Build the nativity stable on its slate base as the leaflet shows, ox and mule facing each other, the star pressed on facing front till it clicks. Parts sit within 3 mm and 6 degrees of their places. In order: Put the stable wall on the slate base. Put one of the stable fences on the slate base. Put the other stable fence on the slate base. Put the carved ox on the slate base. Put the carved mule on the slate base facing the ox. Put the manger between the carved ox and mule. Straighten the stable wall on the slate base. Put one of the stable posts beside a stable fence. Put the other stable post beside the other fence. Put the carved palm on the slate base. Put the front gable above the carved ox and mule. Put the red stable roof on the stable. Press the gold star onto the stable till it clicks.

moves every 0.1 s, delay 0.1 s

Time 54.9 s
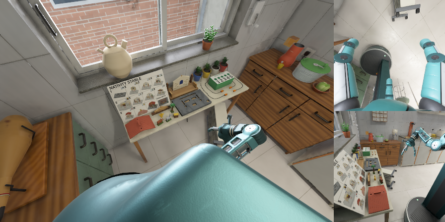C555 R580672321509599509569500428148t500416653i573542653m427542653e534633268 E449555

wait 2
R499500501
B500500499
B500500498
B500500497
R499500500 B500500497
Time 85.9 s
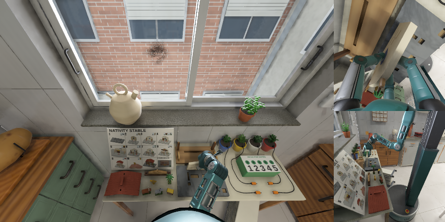C543 R555692333500598518501518402004t500481652i505503651m495503651e516652253 E525543

R500502500
R500502499
hold
R500501501498500500500
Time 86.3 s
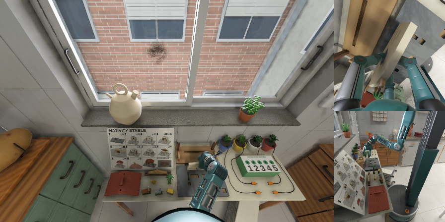C543 R555693333500598518501518402004t500481652i505503651m495503651e516652253 E525543

R500502504495500500500
R500503506493500500500
R501504507492500500500
R502506507493500500500
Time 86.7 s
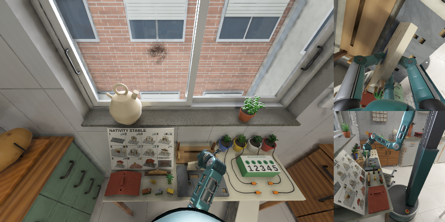C543 R555694334500599511501511401004t500481652i505503651m495503651e518651256 E525543

R503507505494500500500
R503506502
hold
hold
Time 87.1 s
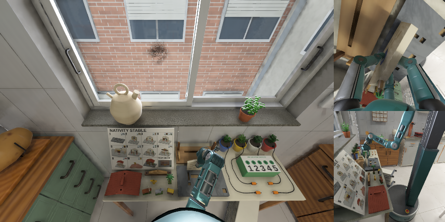C543 R555695336500600505501505400004t500481652i505503651m495503651e521650262 E525543

R504500500
R504494500
R504491500
R501491500
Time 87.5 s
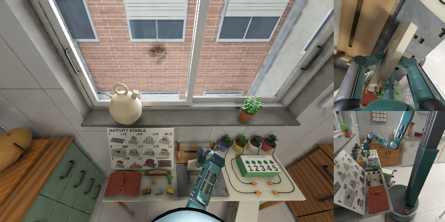C543 R555693336500600504501504400004t500481652i505503651m495503651e520650261 E525543

R500493500
R499496499
hold
R500499500
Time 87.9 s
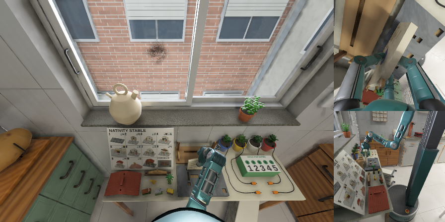C543 R555691336500600504501504400004t500481652i505503651m495503651e521650262 E525543

hold
hold
R499494496504501500500
R499490493509501501500
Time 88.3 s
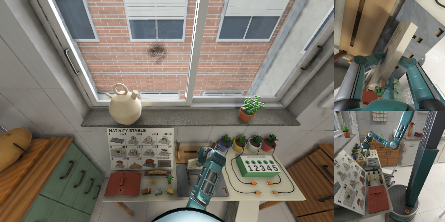C543 R555690336500600505501505400004t500481652i505503651m495503651e520650262 E525543

R500496492509500501500
R500505494506500501500
R500508496504500501500
R500506498
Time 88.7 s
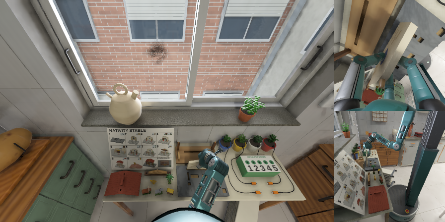C543 R555690333499599516500516401004t500481652i505503651m495503651e518651256 E525543

R500504499501500500500
hold
hold
hold
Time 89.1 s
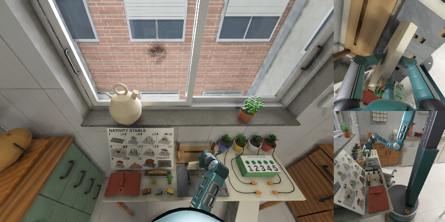C543 R555692333498598517500517401004t500481652i505503651m495503651e517652254 E525543

R500501500501500500500
R500504500
R500504499501499501500
R500503500
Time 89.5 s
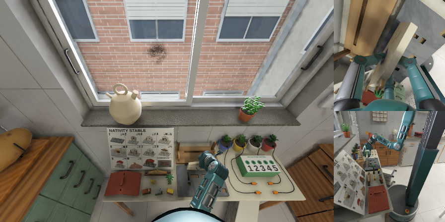C543 R555693333498598518500518402004t500481652i505503651m495503651e516652254 E525543

R500502499500500500500
R500501499
R500501501498500500500
R500502504495500500500
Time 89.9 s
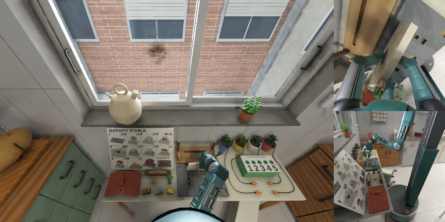C543 R555694333498598518500518402004t500481652i505503651m495503651e516652253 E525543

R499503507493500500500
R499505507492500500500
R498506506493500500500
R497507505494500500500
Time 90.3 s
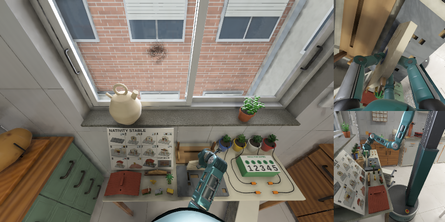C543 R555694335498600509500509400004t500481652i505503651m495503651e519651259 E525543

hold
R496506500
hold
hold
R496500500
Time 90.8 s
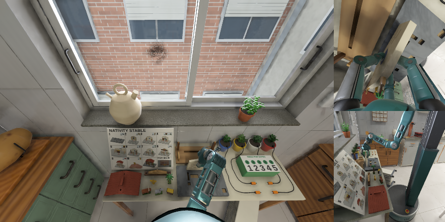C543 R556695337499600505500505400004t500481652i505503651m495503651e520650262 E525543

R496495499
R496492500
R498491500
R500493500
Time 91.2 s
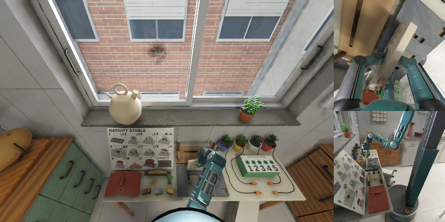C543 R555693336498600504500504400004t500481652i505503651m495503651e520650261 E525543

R501496500
hold
hold
hold
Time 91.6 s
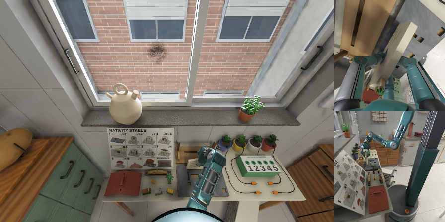C543 R555691336498600505500505400004t500481652i505503651m495503651e520650262 E525543

R500500497502500499500
R499500494505500498500
R499500493507500497500
R499500494507500497500
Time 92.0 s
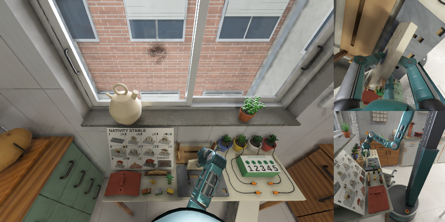C543 R555691335499600508500508400004t500481652i505503651m495503651e519650259 E525543

R499500495506500497500
R500500495505500497500
R500501497
R500502499
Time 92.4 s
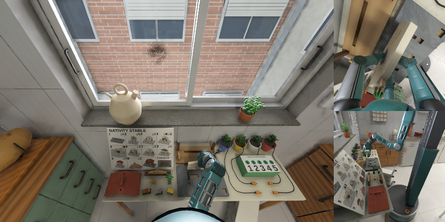C543 R554691333504599517501517401004t500481652i505503651m495503651e515652253 E525543

R500503499
R500502499
R499501501498500500500
R498501503496500500500
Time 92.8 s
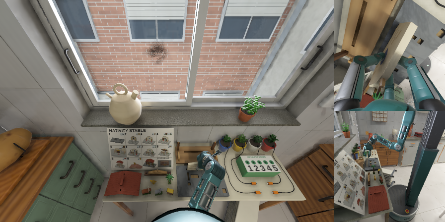C543 R554692332504598517501517402004t500481652i505503651m495503651e515652252 E525543

R498501504496500500500
R498501503497500500500
R499501503497500501500
R501502503497500502500
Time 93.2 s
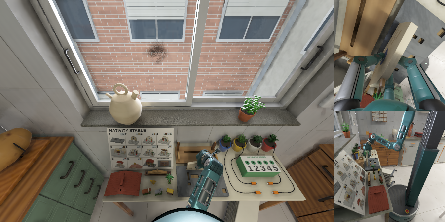C543 R554693334504599512501512401004t500481652i505503651m495503651e516652255 E525543

R502504503497500503500
R503504504496500503500
R503504504496500502500
R502503504497500501500
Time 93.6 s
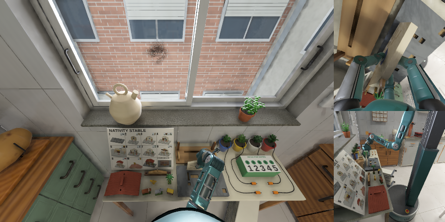C543 R554695335501600507501507400004t500481652i505503651m495503651e518651259 E525543

hold
hold
hold
R500501500t500522489i477487482m523487482
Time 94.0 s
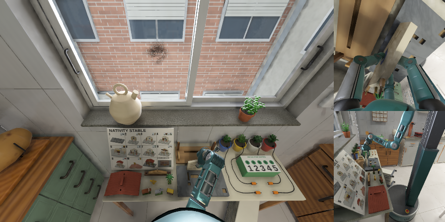C543 R555696336500600504501504400004t500481652i505503651m495503651e520650261 E525543

Rt500508497i491495495m508495495
R500500499499500500500t500499500i501500500m499500500
Rt500499500
Rt500499499i501501499m499501499
R499499500t500499499i501501499m499501499
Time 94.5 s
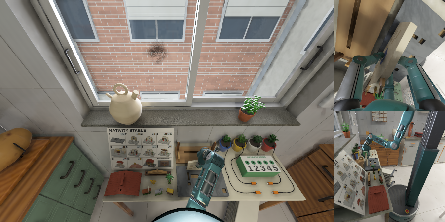C543 R555696336500600504501504400009t500478653i507504652m493504652e520650261 E525543

R496493500502500499500t500495499i506503500m494503500
R493486500504500497500t500491500i513507501m487507501
R491482499505499496500i512507501
R490481499505499496500t500498500i509505501m491505501
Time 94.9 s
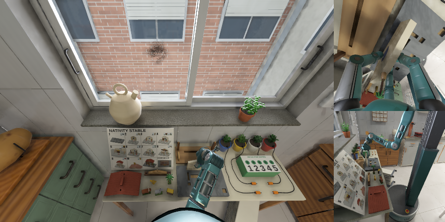C543 R553693336502600507501507400020t500473652i512507651m488507651e518650260 E525543

R491481500506499497500t500503500i505503501
R490481500506499497500t500505500
R488478499508498496500t500504500m499501500
R486478498509496495500
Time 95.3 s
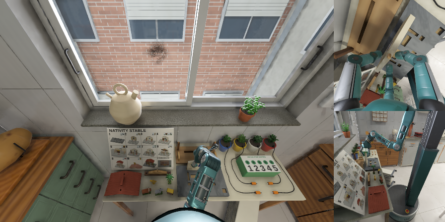C543 R550684336507599515503515401034t500472652i521512653m479512652e515652255 E525543

R484481500511493494500
R481487505511489494500
R480497511509486495500
R479505516505484495500
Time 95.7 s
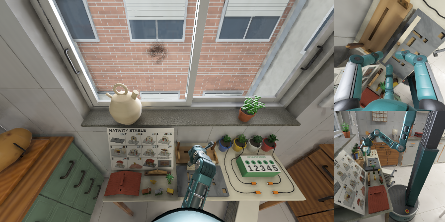C543 R543676337512594531515529405033t500475652i522512653m479512652e511653248 E525543

R477513518502483497500
R476518519500482499500
R478524516499483503500
R481528511499485506500
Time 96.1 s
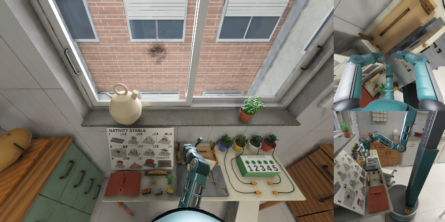C543 R533681344509592537539531413033t500475652i522512653m479512652e510653249 E525543

R487526506499489508500
R492520503498493508500
R495514502498496506500
R497510501499497504500
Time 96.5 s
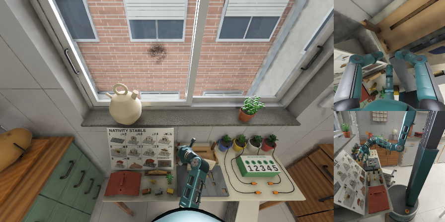C543 R526691347493593535550534420033t500475652i522512653m479512652e512652253 E525543

R498506500500498503500
R498503500
R499501500
hold
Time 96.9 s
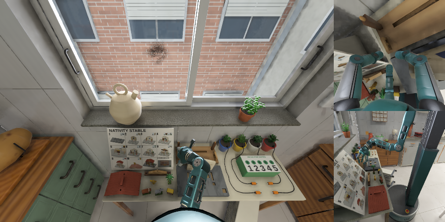C543 R525694348488593534550536421033t500475652i522512653m479512652e513652254 E525543

hold
R497508505t500501500i499500500
R495515510
R494518513
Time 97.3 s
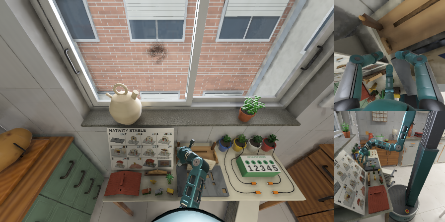C543 R524697349488593534550535421033t500475652i521512653m479512652e513652255 E525543

R494518514500500500500
R494518514
R494516512
R495511509
